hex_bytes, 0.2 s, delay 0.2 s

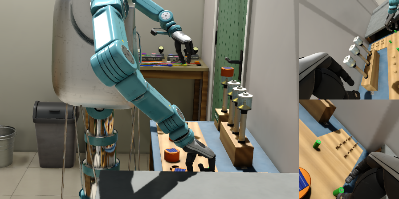R 173 592 1296, -1 100 0, 99 1 11, 15, tips 15 26 124, 15 68 125, 6 44 74. L 167 340 1949, 17 97 -20, -62 26 74, 6, tips 15 -32 124, 16 -62 126, 6 -43 74. Base. Camera 1404, 1 26 97, 100 -3 0

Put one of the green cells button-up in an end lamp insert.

7FD7FB82A800800800F0E8018138008027E0801800800800800800800800800800F09800800800800800800800800800800800800
